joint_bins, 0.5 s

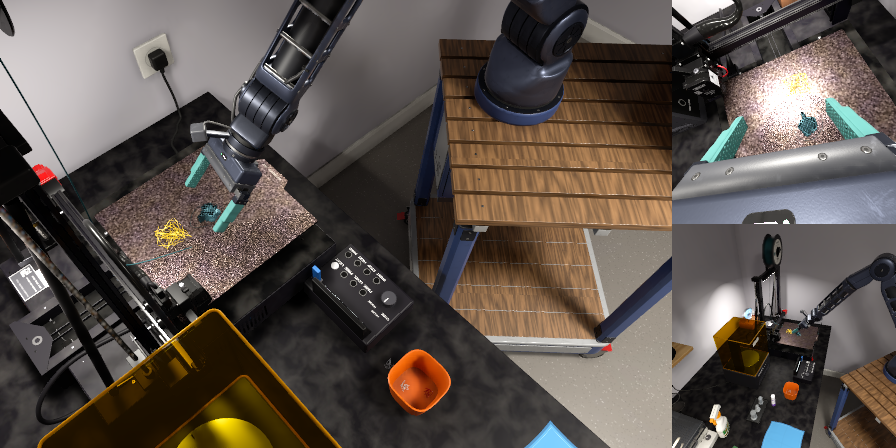R joints -35 29 -3 116 -31 -8 -149, 793 338 206, 55 40 -74, 57 -82 -2, 110. Camera 538 904 1035, 2 -54 -84, -100 -4 0

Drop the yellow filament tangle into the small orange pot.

122 130 114 131 128 114 125 255
